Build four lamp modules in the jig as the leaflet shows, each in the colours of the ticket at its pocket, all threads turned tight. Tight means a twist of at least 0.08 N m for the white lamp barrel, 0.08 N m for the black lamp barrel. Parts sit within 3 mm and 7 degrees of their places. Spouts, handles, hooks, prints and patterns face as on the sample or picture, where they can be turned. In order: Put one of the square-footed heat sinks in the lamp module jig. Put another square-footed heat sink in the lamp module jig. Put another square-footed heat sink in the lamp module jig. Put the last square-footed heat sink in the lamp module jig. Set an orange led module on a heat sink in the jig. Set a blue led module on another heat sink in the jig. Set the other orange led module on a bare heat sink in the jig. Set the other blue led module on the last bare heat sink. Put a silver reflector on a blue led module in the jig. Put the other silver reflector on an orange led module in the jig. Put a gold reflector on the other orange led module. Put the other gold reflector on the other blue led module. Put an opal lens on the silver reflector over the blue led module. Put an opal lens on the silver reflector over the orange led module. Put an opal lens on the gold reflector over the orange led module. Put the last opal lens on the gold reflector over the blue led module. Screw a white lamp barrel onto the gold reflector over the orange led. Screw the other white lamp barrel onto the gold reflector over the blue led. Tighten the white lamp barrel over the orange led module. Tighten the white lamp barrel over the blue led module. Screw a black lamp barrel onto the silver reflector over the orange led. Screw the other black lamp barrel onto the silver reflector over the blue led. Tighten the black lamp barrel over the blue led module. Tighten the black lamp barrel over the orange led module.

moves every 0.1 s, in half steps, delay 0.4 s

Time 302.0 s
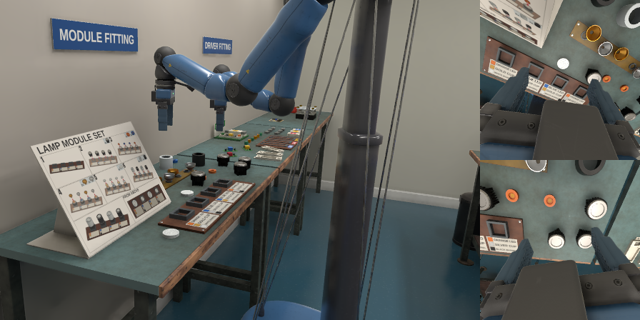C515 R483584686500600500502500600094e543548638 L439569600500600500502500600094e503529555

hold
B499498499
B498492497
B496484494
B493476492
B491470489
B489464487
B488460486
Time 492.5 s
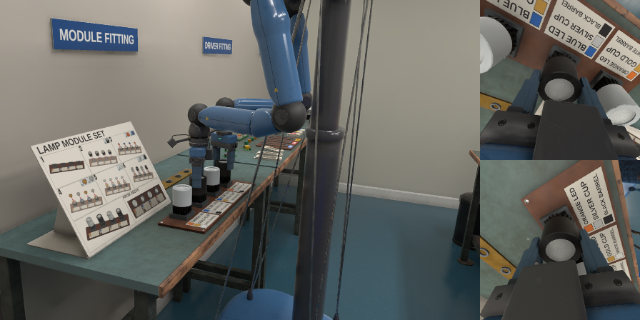C515 R489612633500600500565500424058e564547661 L470612578500600500476500403059e536544534

hold
R500500500
hold
hold
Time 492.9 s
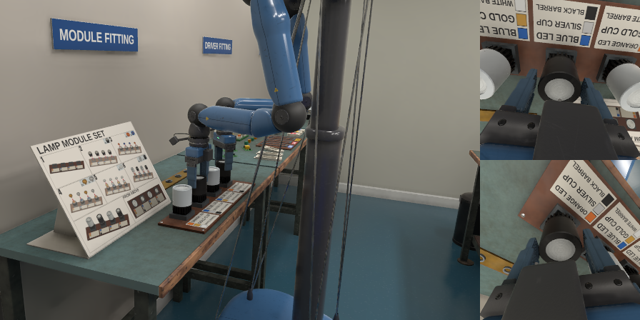C515 R489612633500600500550500414069e564547661 L470612578500600500459500409070e536544534

R500500500500484500500 L500500500500484500500
R500500500500464500500 L500500500500464500500
R500500500500436500500 L500500500500436500500
R500500500500410500500 L500500500500412500500
R500498500500400500500 L500500500500400500500
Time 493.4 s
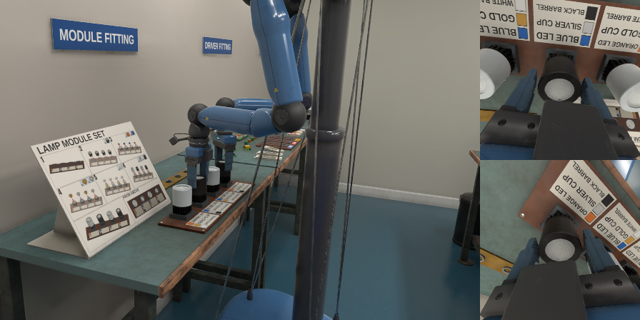C515 R489612633500600500555500416069e564547661 L470612578500600500464500407070e536544534

R500498500500398500500 L500498500501396498500
R500500500499398502500 L500498500501396498500
R500500500499398502500 L500500500500398500500
R500500500500396500500 L502500501500398500500
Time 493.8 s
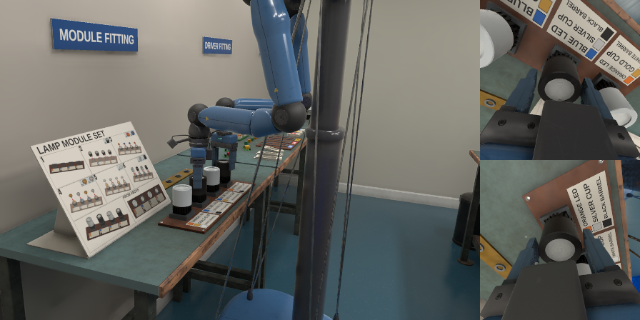C515 R489612633500600500593500463069e563547661 L470612578500600500523500403070e536544534

R500500500500396500500 L502500501500398500500
R500500500500398500500 L500500500500396500500
R500500500502398501500 L500500500500396500500
R500500500502396501500 L500500500501398498500
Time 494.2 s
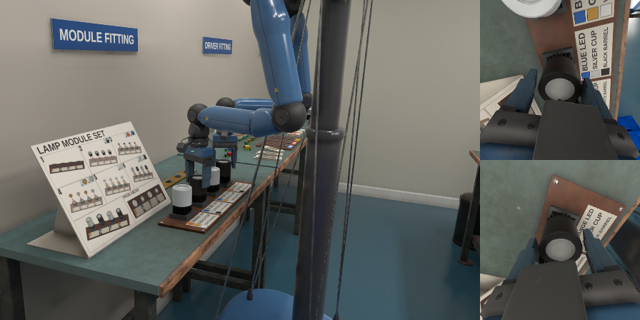C515 R489612633500600499592500539069e564547661 L470612578500600501585500447070e536544534

R502498501500404500477 L500500500501404498478
R502498501500436500500 L500498500500436500500
R500500500500472500500 L500498500500472500500
hold
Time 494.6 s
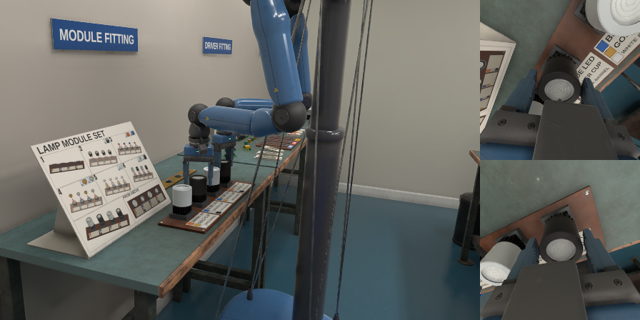C515 R489612633500600500538500593069e564547662 L470612578500600501597500523070e536544534

hold
R500500500500500500500
hold
hold
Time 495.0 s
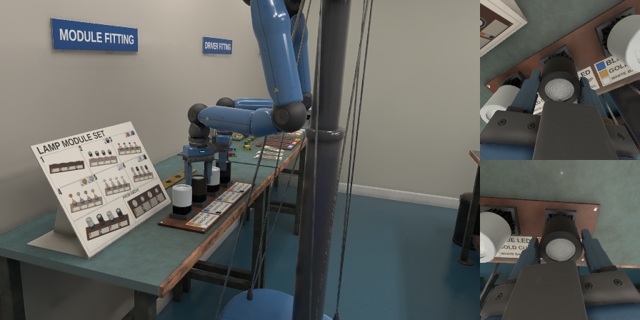C515 R489612633500600500509500600059e564547662 L470612578500600501586500551059e536544534

hold
R500500500500516500500 L500500500500516500500
R500500500500536500500 L500500500500536500500
R500500500500564500500 L500500500500562500500
R500500500500586500500 L500500500500586500500
R500500500500596500500 L500500500500596500500
